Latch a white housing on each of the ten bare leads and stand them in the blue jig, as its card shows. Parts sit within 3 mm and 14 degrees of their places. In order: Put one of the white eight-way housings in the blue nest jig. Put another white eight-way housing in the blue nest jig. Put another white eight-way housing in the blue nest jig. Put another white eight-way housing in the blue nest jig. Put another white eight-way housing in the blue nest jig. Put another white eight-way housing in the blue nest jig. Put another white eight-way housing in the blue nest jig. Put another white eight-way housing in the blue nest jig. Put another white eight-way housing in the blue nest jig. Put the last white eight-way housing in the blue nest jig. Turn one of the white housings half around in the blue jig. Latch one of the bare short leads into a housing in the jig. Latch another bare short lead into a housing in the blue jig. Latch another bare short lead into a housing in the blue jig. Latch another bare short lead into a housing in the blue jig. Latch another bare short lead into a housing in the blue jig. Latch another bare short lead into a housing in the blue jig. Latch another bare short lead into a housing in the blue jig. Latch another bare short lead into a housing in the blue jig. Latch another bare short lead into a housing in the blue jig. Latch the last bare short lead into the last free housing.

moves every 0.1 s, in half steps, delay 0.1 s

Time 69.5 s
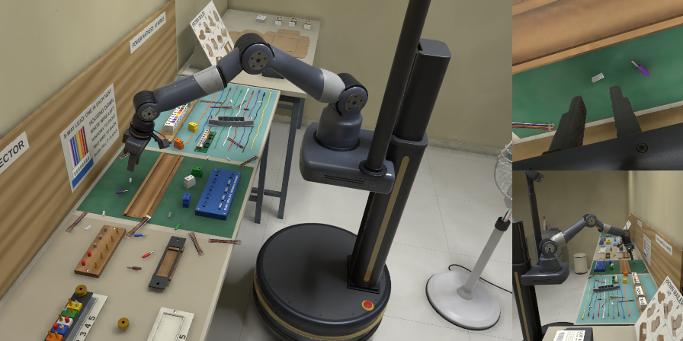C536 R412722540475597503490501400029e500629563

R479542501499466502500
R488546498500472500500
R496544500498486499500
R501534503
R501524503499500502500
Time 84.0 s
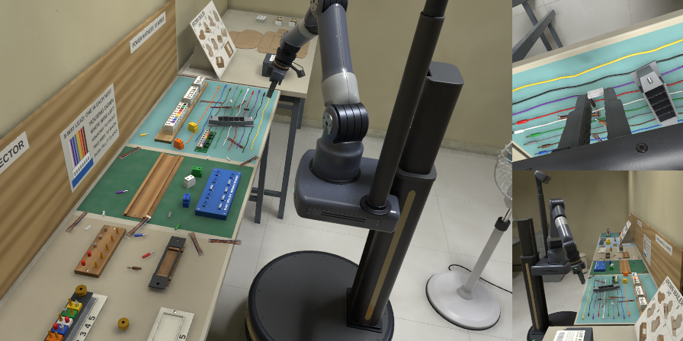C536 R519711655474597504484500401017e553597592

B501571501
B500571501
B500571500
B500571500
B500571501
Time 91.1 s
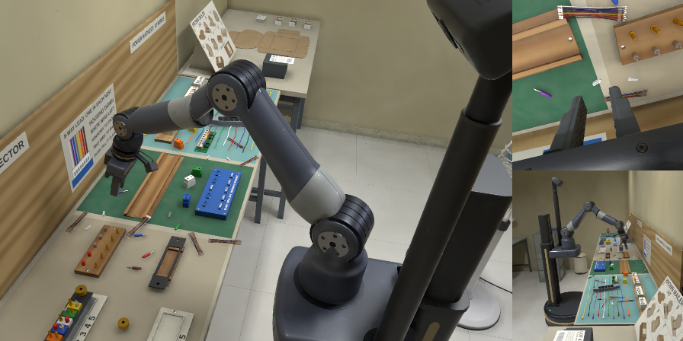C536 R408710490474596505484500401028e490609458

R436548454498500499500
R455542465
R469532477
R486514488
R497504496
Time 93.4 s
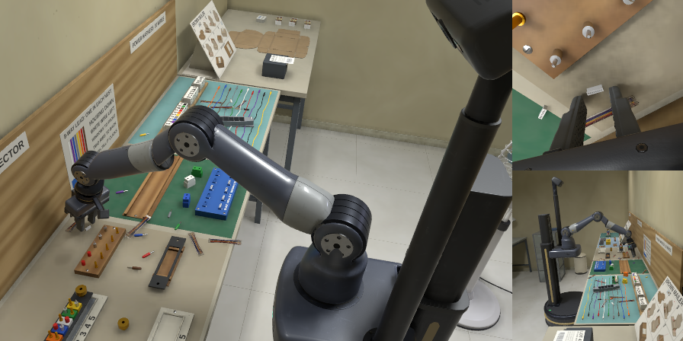C536 R392735484478597513448500414028e473631455

hold
hold
R503496499
R503490499
hold
R502494501500500500472
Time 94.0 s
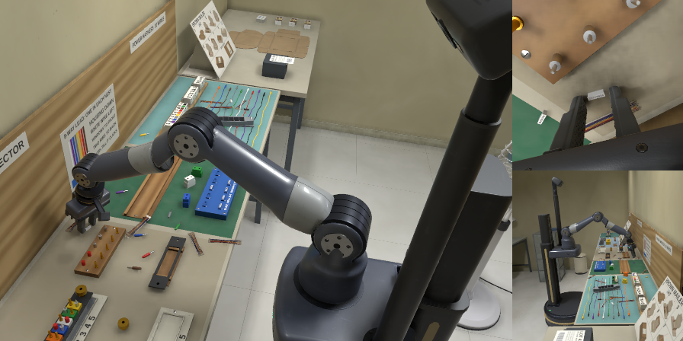C536 R392734484478597513448500414028e474631455

hold
hold
R503498499
R503494499
R503472499
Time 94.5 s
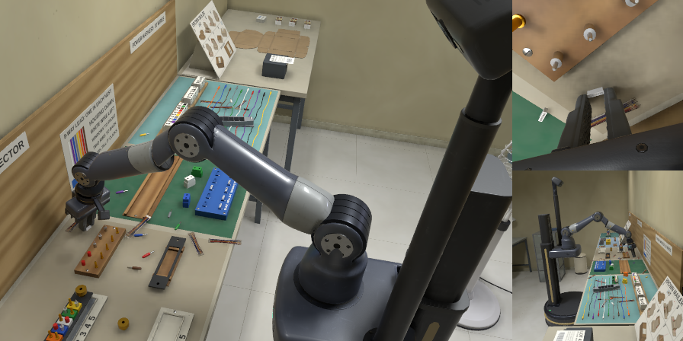C536 R392734484478597513448500414017e474631455

R507450504500502500500
R527432518498516499500
R551430537494534499500
R575444555490554497500
R590466566488568494500
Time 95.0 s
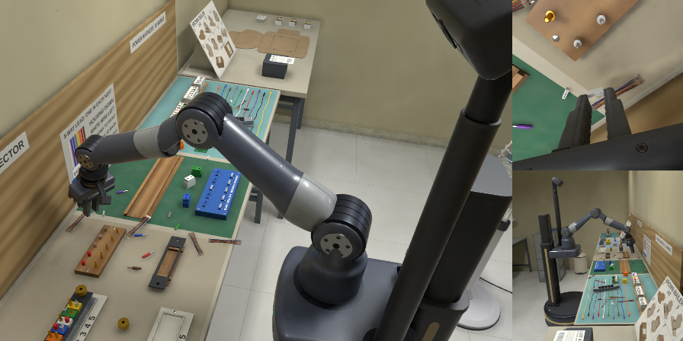C536 R400719489481597514434498425017e481618457

R596480572488578492500
R599490574488586492500
R602496573490594493500
R598498571495596493500
R595500569496596494500
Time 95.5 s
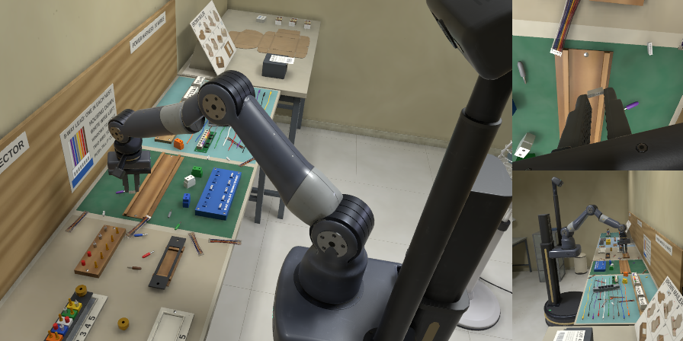C536 R425716509499599512400499496017e490613467

R593500568498596495500
R595498569503596495500
R597498570504598493500
R597500570505594494500
R597502570506592492500
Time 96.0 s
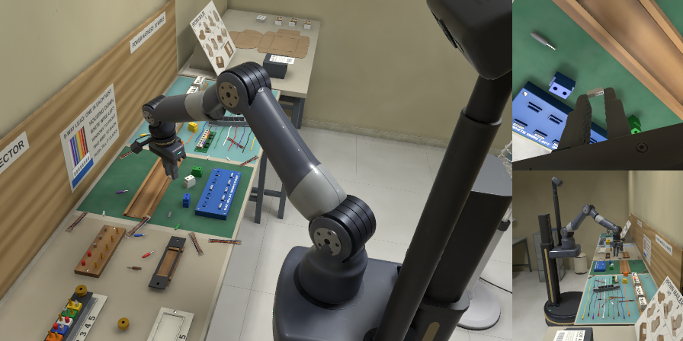C536 R451716529514599506436504577017e499613479

R598504571506588492500
R597508570509584491500
R587518563507570490500
R572528553504554493500
R546534533501532494500
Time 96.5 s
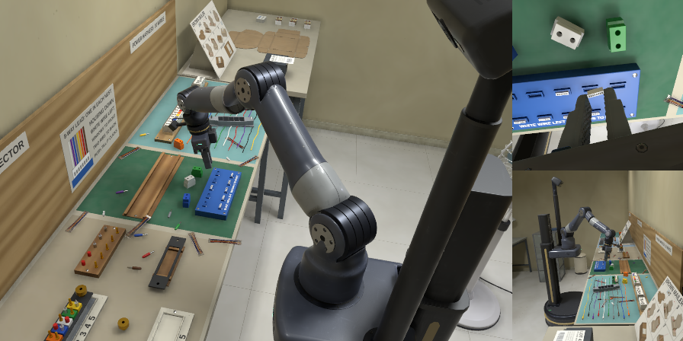C536 R476719548524597498506501600017e507620492

R522534514501512498500
R507522504
R502506501500500500500
hold
hold
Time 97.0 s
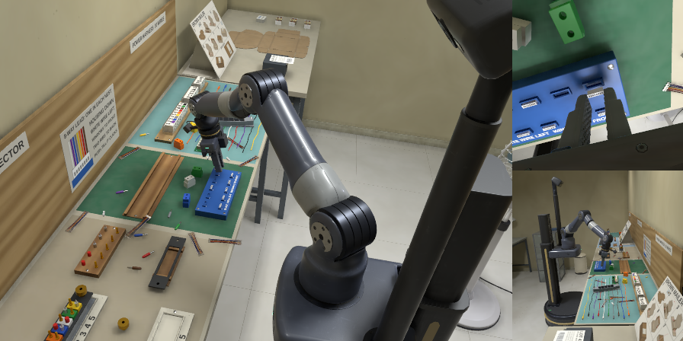C536 R480725551525597495516500599017e507624495

hold
hold
R500498496
hold
hold
hold
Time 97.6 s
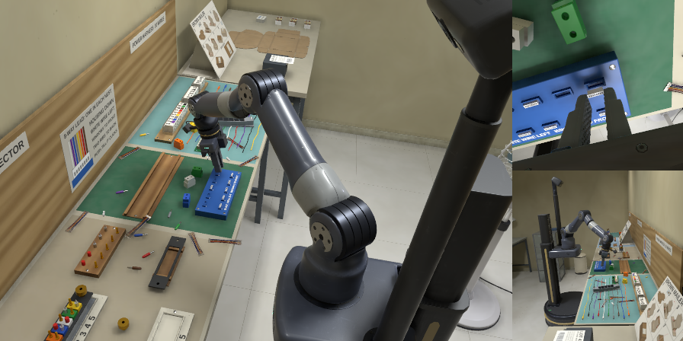C536 R480725551525597495516500599017e507623494

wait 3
R498498486
R498498474
R496498464503498499500
R493500461
R493502465
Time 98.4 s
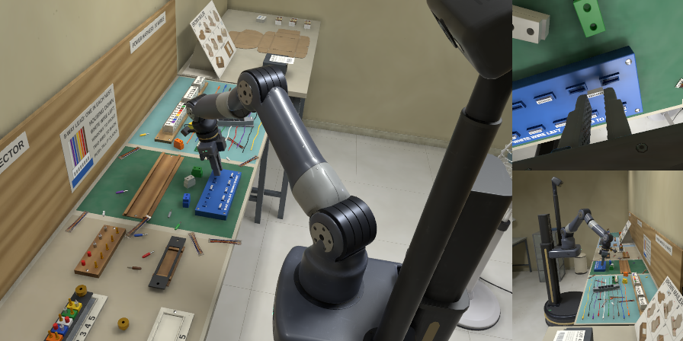C536 R479725544526597497515499599017e506619491

R498506477
R499504488
hold
hold
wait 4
R501502498
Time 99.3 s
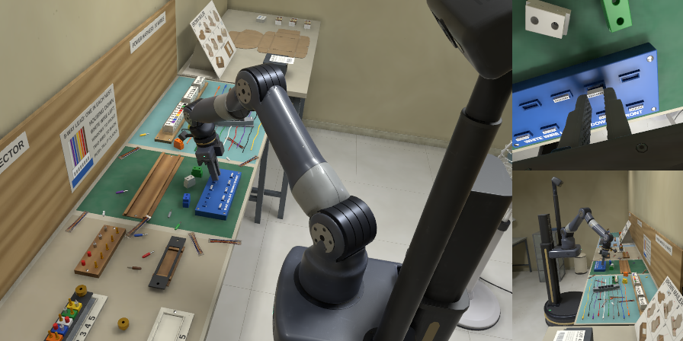C536 R478726541526597497515499599017e506618490

R501506498499500502500
R501508498
R503510499
hold
hold
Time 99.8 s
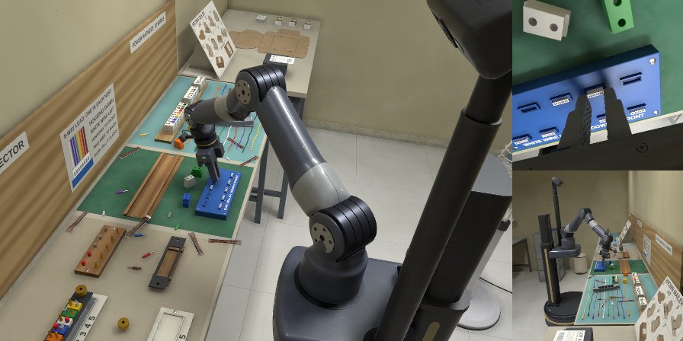C536 R478728541525597496515500599017e506619490

hold
hold
R501498498500500500510
R501498498500500500507
hold
hold
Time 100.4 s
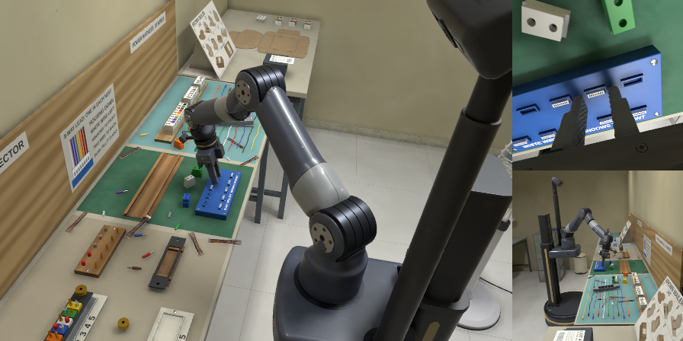C536 R478728541525597496515500599024e506619490

R499494497
R494476495499494502500
R486456488500484504500
R466442474500462509500
R446438461498438512500
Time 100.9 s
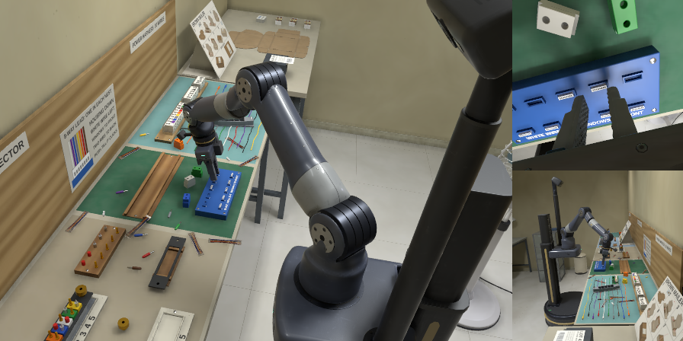C536 R476722539523597498506500600024e506613486

R431448451495420513500
R424464447494412512500
R423480445492408512500
R424488447493406510503
R429494450496406507500
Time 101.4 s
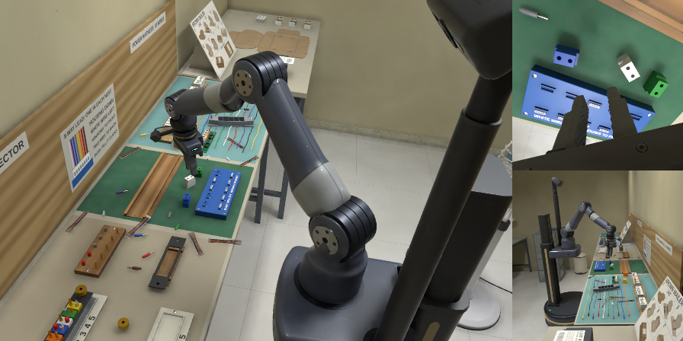C536 R456712525509599506434502575024e503606474

R431498451496404507500
R432500454498406508500
R430498453501406507500
R431498451504408506500
R431500451505406507500
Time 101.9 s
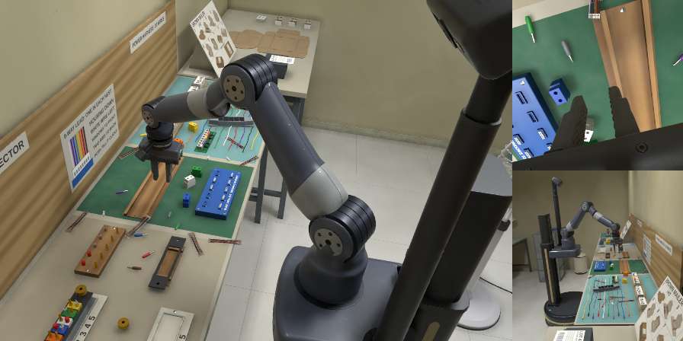C536 R437711512496600507400497495027e497606467

R429500450507406508500
R425500448509406509500
R420506445511406510500
R418516444513408509500
R425526448513422509500
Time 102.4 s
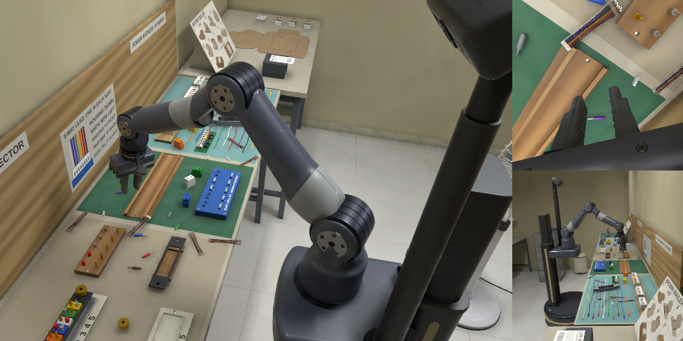C536 R416713498482598506442494419027e489610461

R433528454512436508500
R449526464510454507500
R465522475506472505500
R484512487504486502500
hold
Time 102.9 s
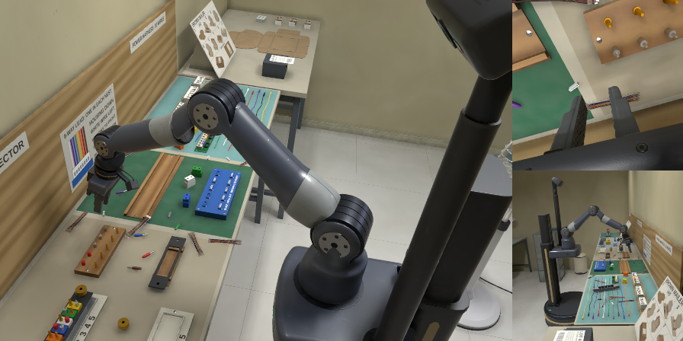C536 R401720488474597504484500401027e483617458

hold
hold
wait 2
R504498502
hold
hold
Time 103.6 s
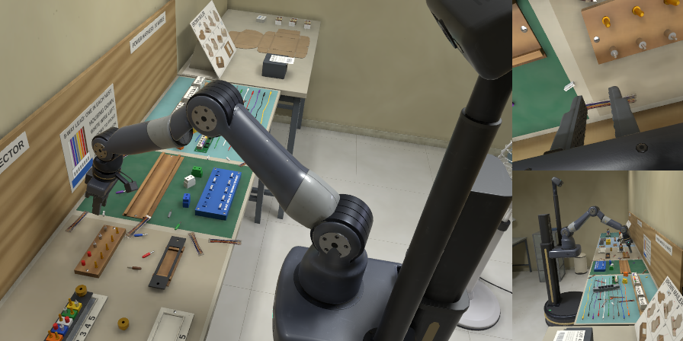C536 R401720488475597504484500401027e483617458

R502498501
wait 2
R498504512500492500500
R493508526500480500500
R491514536499466502500
R490518537499456502500
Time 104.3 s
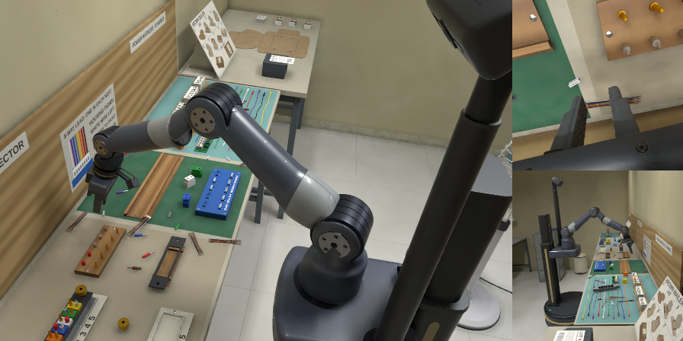C536 R400722493474597500499500400027e482621462

R493534535500464500500
R494546529500480500500
R497546514500492500500
R500538504
R500526500
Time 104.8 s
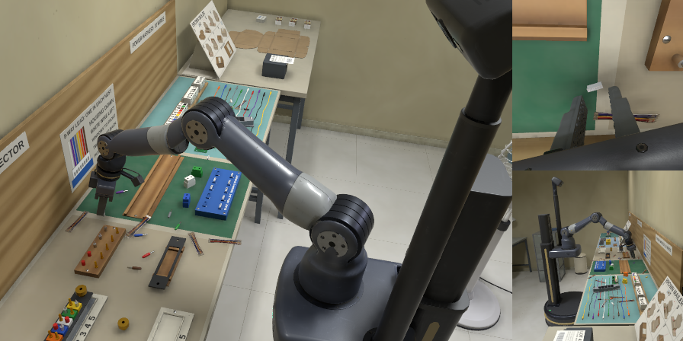C536 R398733498474597495517500402027e478633468

R502516501
R502508501
hold
hold
R502498501
R502492501
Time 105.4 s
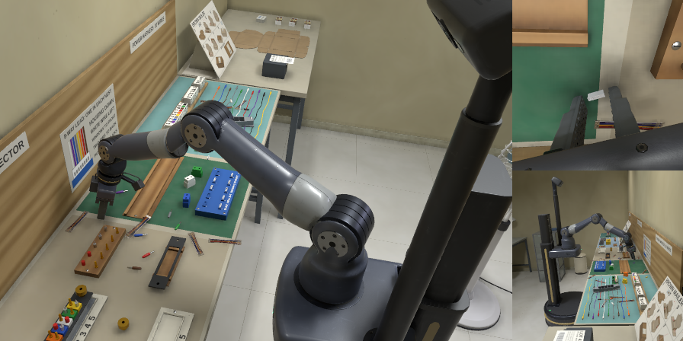C536 R398735499474597495517499401027e478634468

hold
R501494498500500500473
hold
hold
hold
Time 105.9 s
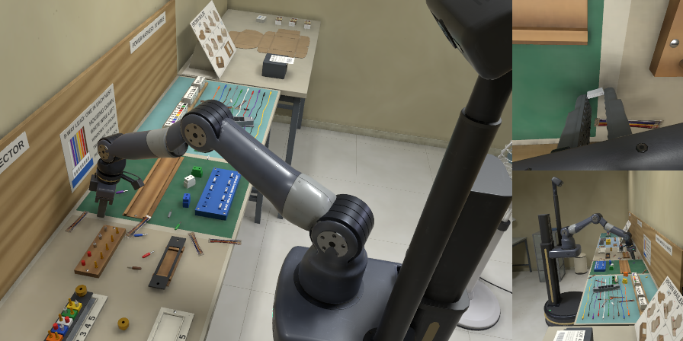C536 R398734498475597495517499401018e478634468

R503494499
R504472502
R509448505500504500500
R532432516495526497500
R555430533490554493500
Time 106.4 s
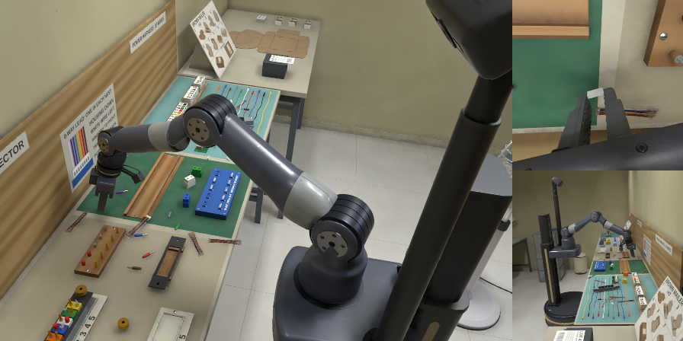C536 R401725500475597496509498400017e481626468

R574446545487574486500
R584464550484588483500
R583480549484594483500
R579490547488596485500
R577496547490596484500
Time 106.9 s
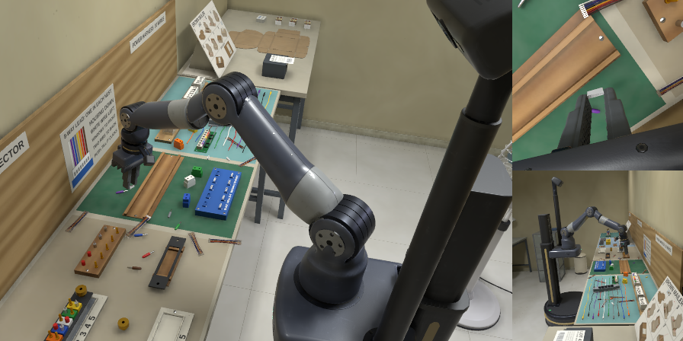C536 R422716514487599499433490427017e491617472

R572498544492594485500
R572498544496598487500
R572500544498598486500
R568500542500596487500
R568500542502596488500
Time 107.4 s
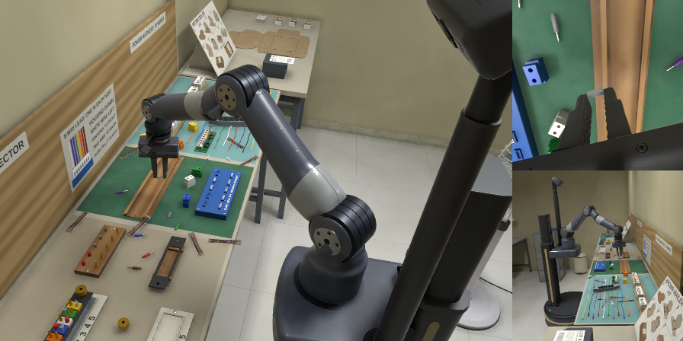C536 R441716526501600500400501509017e496615478

R571498541505596489500
R571498541508596488500
R574500545509596487500
R575502546509596487500
R581504548511598488500
